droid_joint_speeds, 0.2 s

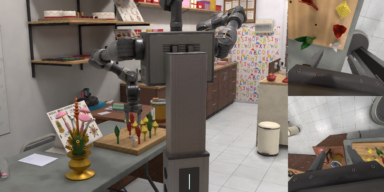R joints 127 39 -128 116 -70 1 -69, 536 -343 500, 29 -16 -94, -72 62 -32, 68. L joints 81 23 -125 118 -58 -24 -44, 365 186 198, 0 0 -100, -70 -72 0, 78. Torso joints 930. Base. Camera -1681 522 769, 96 -19 -19, -20 -98 -2

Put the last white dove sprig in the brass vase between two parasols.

[0.00, -0.01, 0.00, 0.00, 0.00, 0.00, 0.01, 0.38, 0.00, 0.01, 0.00, 0.00, 0.01, 0.00, -0.02, 0.29, 0.000, 0.000, 0.000, 0.00]
